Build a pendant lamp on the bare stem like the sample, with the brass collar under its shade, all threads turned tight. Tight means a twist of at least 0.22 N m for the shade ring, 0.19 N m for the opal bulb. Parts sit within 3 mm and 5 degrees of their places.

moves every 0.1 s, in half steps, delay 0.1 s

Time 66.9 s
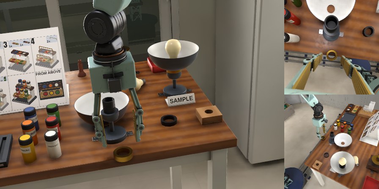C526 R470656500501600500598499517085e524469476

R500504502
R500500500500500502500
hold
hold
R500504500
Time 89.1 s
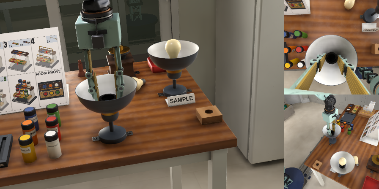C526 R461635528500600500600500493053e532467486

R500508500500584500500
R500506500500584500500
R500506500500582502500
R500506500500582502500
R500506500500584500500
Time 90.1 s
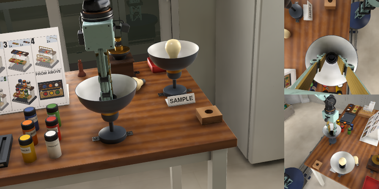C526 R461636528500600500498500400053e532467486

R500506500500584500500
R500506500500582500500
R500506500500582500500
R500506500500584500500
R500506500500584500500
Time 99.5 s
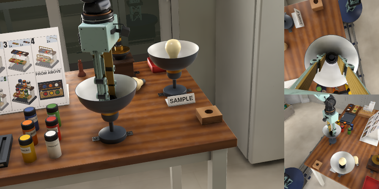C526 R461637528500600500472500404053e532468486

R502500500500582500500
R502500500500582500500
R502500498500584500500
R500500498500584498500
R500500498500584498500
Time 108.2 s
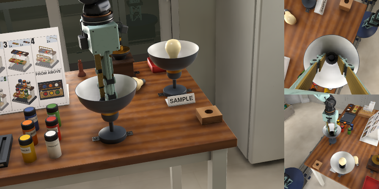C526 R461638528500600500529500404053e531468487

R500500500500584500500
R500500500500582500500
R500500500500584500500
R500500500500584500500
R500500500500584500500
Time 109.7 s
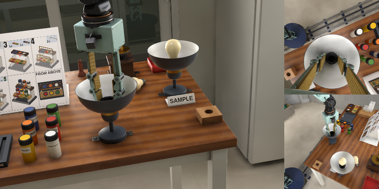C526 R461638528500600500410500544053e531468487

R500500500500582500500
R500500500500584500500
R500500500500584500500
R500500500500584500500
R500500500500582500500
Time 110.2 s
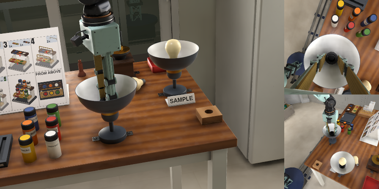C526 R461639528500600500466500594053e531468487

R500500500500582500500
R500500500500574500500
R500500500500560500510
R500500500500540500500
R500500500500520500500
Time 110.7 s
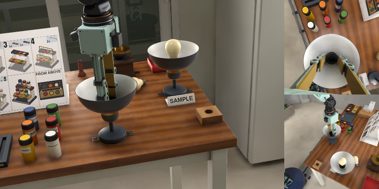C526 R461639528500600500530500595056e531468487

hold
hold
hold
hold
R500500500500466500500
R500500500500430500500
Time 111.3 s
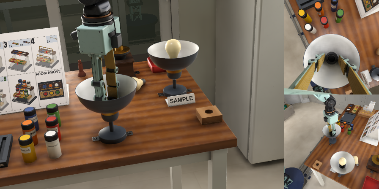C526 R461639528500600500533500594063e531468487

R500500500500414500500
R500500500500416500500
R500500500500416500500
R500500500500416500500
R500500500500416500500
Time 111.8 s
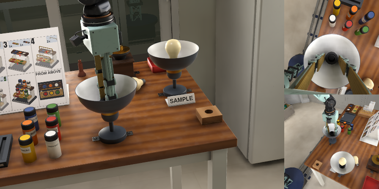C526 R461639528500600500458500591063e531468487

R500500500500416500500
R500500500500416500500
R500500500500416500500
R500500500500416500500
R500500500500416500500
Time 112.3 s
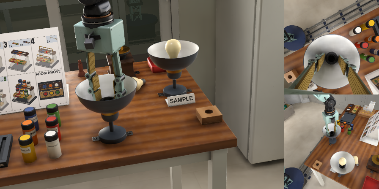C526 R461639528500600500406500535063e531468487

R500500500500416500500
R500500500500416500500
R500500500500416500500
R500500500500416500500
R500500500500416500500
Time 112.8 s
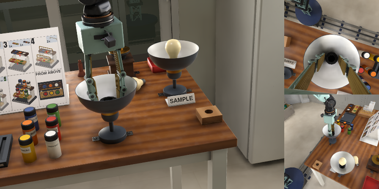C526 R461639528500600500409500460063e531468487

R500500500500416500500
R500500500500416500500
R500500500500416500500
R500500500500416500500
R500500500502416500500
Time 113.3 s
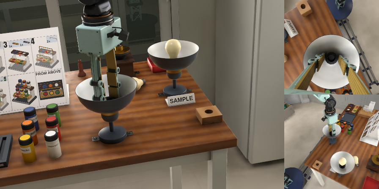C526 R461639528500600499463499407063e531468487

R500500500502416500500
R500498500500416500500
R500498500500416500500
R500500500500416500500
R500500500500416500500
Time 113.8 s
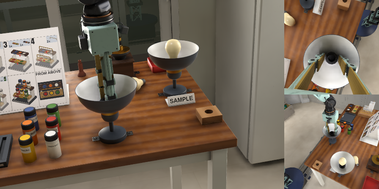C526 R461638528500600500539500408063e531468487

R500500500500416500500
R500500500500416500500
R500500500500416500500
R500502500500416500500
R500500500500416500500
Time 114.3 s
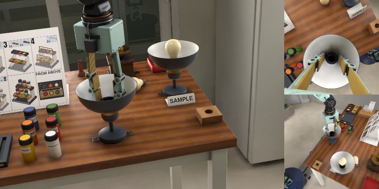C526 R461639528500600500593500462063e531468487

R500500500500416500500
R500500500500416500500
R500500500500416500500
R500500500500416500500
R500500500500424500500
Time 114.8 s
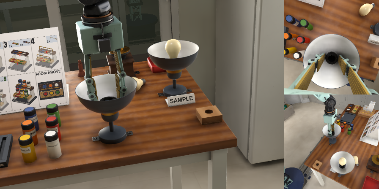C526 R461639528500600500592500538063e531468487

R500500500500440500483
R500500500500462500500
R500500500500482500500
R500500500500494500500
hold
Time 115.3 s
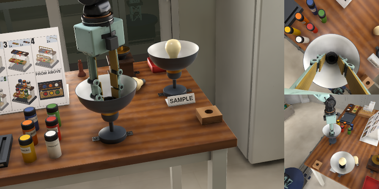C526 R461639528500600500570500571053e531468487

hold
R500500500500500500492
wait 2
R500500500500534500500
R500500500500570500500
R500500500500586500500
R500500500500584500500
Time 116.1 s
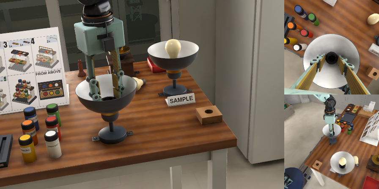C526 R461639528500600500589500545053e531468487

R500500500500584500500
R500500500500584500500
R500500500500584500500
R500500500500584500500
R500500500500584500500
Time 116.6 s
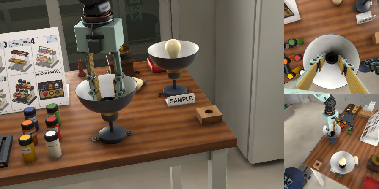C526 R461639528500600500595500469053e531469487

R500500500500584500500
R500500500500584500500
R500500500500584500500
R500500500500584500500
R500500500500584500500
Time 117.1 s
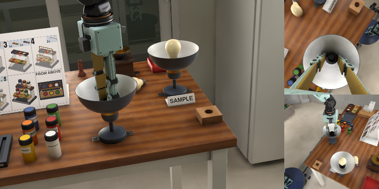C526 R461639528500600500547500412053e531469487

R500500500500584500500
R500500500500584500500
R500500500500584500500
R500500500500586500500
R500500500500584500500
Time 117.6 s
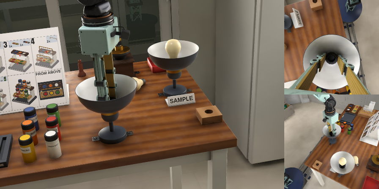C526 R461639528500600500471500404053e531469487

R500500500500584500500
R500500500500584500500
R500500500500584500500
R500500500500584500500
R500500498500584500500
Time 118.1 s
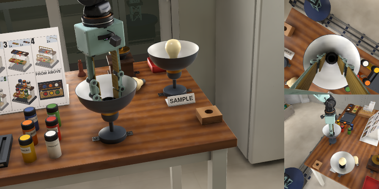C526 R461639528500600500412500452053e531469487

R500500498500584500500
R500500500500584500500
R500500500500586500500
R500500500500586500500
R500500498500584500500
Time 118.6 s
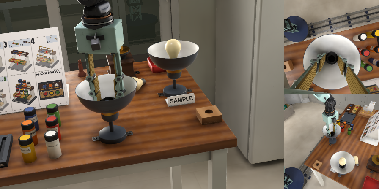C526 R461639528500600500404500528053e530469487

R500500498500584500500
R500500498500584500500
R500500500500584500500
R500500500500584500500
R500500500500584500500
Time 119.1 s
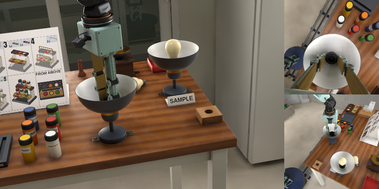C526 R461639528500600500452500588053e530469487

R500500498500584500500
R500500498500584500500
R500500500500574500500
R500500500500560500510
R500500500500540500500
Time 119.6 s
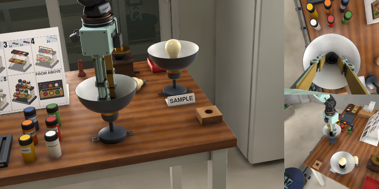C526 R461639528500600500522500598053e530469487

R500500500500520500500
hold
hold
hold
hold
R500500500500466500500
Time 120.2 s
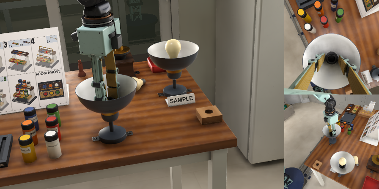C526 R461640528500600500535500594063e530469487

R500500500500432500500
R500500500500418500500
R500500500500418500500
R500500500500418500500
R500500500500418500500
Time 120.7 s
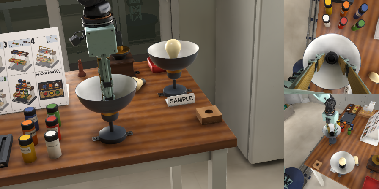C526 R461640528500600500474500597063e530469487

R500500500500418500500
R500500500500418500500
R500500500500420500500
R500500500500420500500
R500500500500418500500
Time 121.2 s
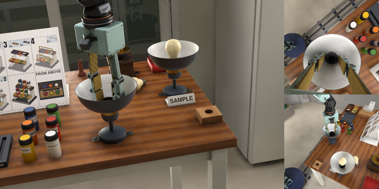C526 R461640528500600500415500553063e530469487

R500500500500418500500
R500500500500418500500
R500500500500418500500
R500500500500418500500
R500500500500418500500
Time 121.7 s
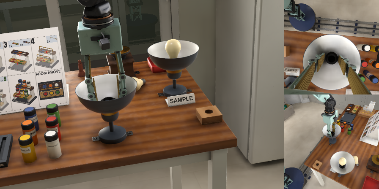C526 R461640528500600500402500480063e530469487

R500500500500420500500
R500500500500420500500
R500500500500418500500
R500500500500418500500
R500500500500418500500
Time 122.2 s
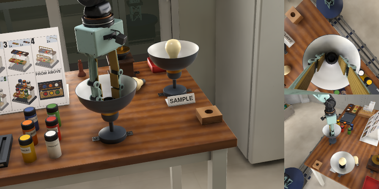C526 R461640528500600500442500418063e530469487

R500500500500418500500
R500500500500418500500
R500500500500420500500
R500500500500418500500
R500500500500418500500
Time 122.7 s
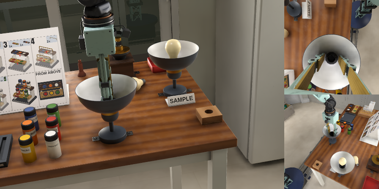C526 R461640528500600500514500401063e531469487

R500500500500418500500
R500500500502420500500
R500500500502420500500
R500500498500418500500
R500500500500418500500
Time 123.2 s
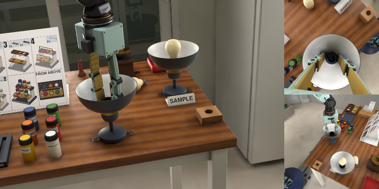C526 R461639528500600500578500437063e530469487

R500500500500418500500
R500500500500418500500
R500500500500422500500
R500500500500436500500
R500500500500454500483
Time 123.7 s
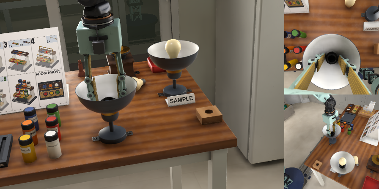C526 R461640528500600500600500506063e530469487

R500500500500474500500
R500500500500490500500
hold
hold
hold
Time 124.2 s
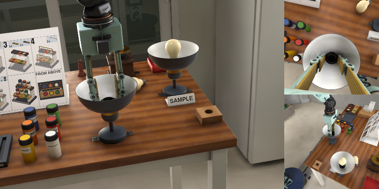C526 R461639528500600500597500523053e530469487

hold
R500500500500534500493
R500500500500570500500
R500500500500584500500
R500500500500584500500
R500500500500584500500
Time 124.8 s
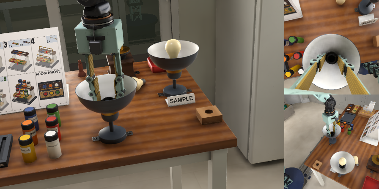C526 R461640528500600500597500476053e530469487

R500500500500584500500
R500500500500586500500
R500500500500586500500
R500500500500584500500
R500500500500584500500
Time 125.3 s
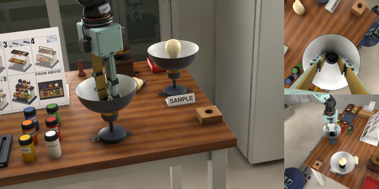C526 R461640528500600500551500414053e530469487

R502500500500584500500
R502500500500580500500
R502500500500574500500
R502500500500564500500
R502500500500552500500
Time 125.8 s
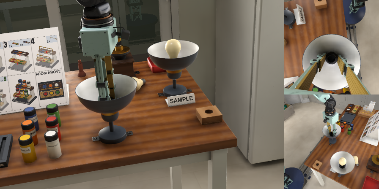C526 R461640528500600500482500402053e530469487

R502500500500538500500
R500500498500530500500
R498500500500524500500
R498500500
hold
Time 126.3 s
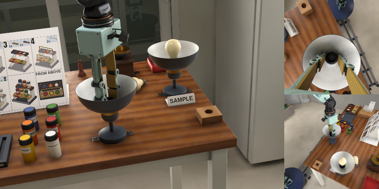C526 R461640528500600500457500410054e530469487

hold
R500500500500504500511
hold
hold
hold
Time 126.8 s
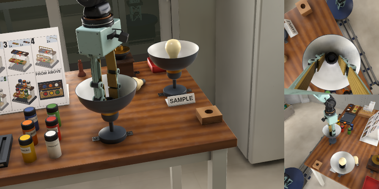C526 R461640528500600500456500410065e530469487

R500490500502498500500
R500470500504492497500
R500440500507484495500
R500414500511474492500
R500404502512470490500
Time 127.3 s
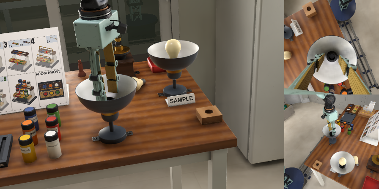C526 R461631528502600504463504407065e533466484

R498406509512468488500
R494422522512468486515
R490434532511468484500
R484452546511468484500
R481468561511468482500
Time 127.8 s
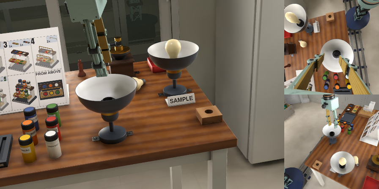C526 R459609533510598515493516402074e538459476

R477486574511468482500
R474502586511468482500
R475516592511470484500
R479526595511470482500
R487536592511468482500
